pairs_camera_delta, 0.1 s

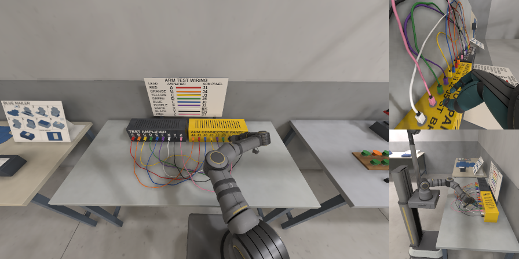R 240 60 868, 3 4 100, -100 -3 3, 10, tips 15 23 104, 13 54 105, 6 38 55. Base. Camera 761, 0 -71 -70

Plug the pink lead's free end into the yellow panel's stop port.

position x=-2 y=+5 z=-60 rotation rx=-0.6 ry=+0.0 rz=-0.1 grip=+8 thumb thumb_x=-2 thumb_y=-8 thumb_z=+0 index index_x=+0 index_y=+7 index_z=+0 middle middle_x=-1 middle_y=-1 middle_z=+4 | base forward=+0 left=+0 turn_left=+0.0
